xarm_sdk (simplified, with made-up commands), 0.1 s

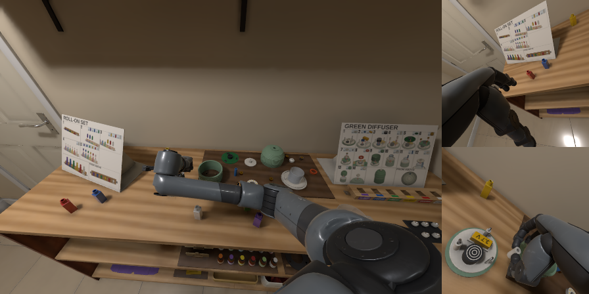R 605 -81 98, 3 -4 -100, 85 -52 4, 2, tips 17 32 107, 25 56 108, 6 45 63, -14 42 56. L 427 428 292, -1 1 -100, -100 0 1, 96, tips 17 13 122, 29 -106 123, 6 -107 125, -18 -107 121. Base. Head -25 38. Camera 128 -36 612, 71 -34 -62, -43 -90 0
right.set_servo_cartesian([605.0, -80.7, 97.9, 177.5, 0.9, 58.5])
right.set_gripper_position(15)
right.move_thumb(17.4, 32.3, 106.9)
right.move_index(24.8, 56.0, 108.3)
right.move_middle(5.6, 44.9, 63.1)
right.move_ring(-13.5, 42.4, 56.2)
left.set_servo_cartesian([427.0, 428.0, 291.5, 179.7, 0.6, -90.0])
left.set_gripper_position(850)
left.move_thumb(16.9, 12.7, 121.9)
left.move_index(29.1, -106.0, 123.5)
left.move_middle(5.6, -106.9, 124.6)
left.move_ring(-18.0, -107.0, 121.0)
base.move(0.0, 0.0, 0.0)
head.move(-25.2, 38.2)

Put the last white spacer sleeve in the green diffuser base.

right.set_servo_cartesian([608.7, -61.1, 82.7, 177.5, 0.4, 59.5])
right.set_gripper_position(0)
right.move_thumb(18.6, 36.3, 105.1)
right.move_index(24.8, 52.2, 106.5)
right.move_middle(5.6, 45.0, 63.1)
right.move_ring(-13.4, 42.5, 56.1)
left.set_servo_cartesian([427.0, 427.9, 291.6, 179.7, 0.6, -90.0])
head.move(-25.1, 38.2)
